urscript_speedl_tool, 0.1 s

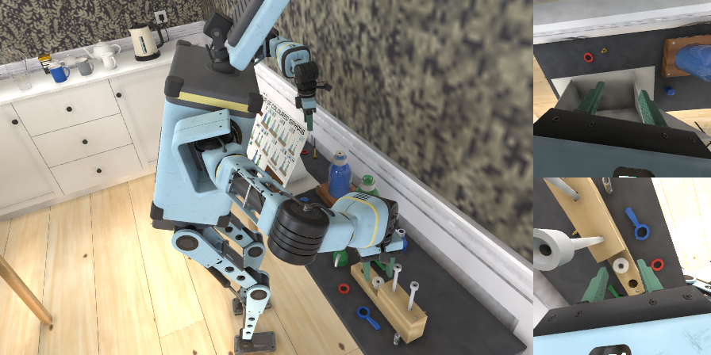R 215 845 631, 2 99 -14, -99 0 -15, 52. L 86 720 1266, 0 100 0, 8 0 -100, 61. Base. Camera 941, -7 61 79, 99 11 0

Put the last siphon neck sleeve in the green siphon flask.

speedl(in_tool([-0.014, -0.011, 0.033, 0.00, 0.00, 0.00]), a=5) # right
rq_move(134) # right
speedl(in_tool([0.000, 0.000, 0.000, 0.00, 0.00, 0.00]), a=5) # left
rq_move(114) # left
set_base([0.000, 0.000, 0.00])
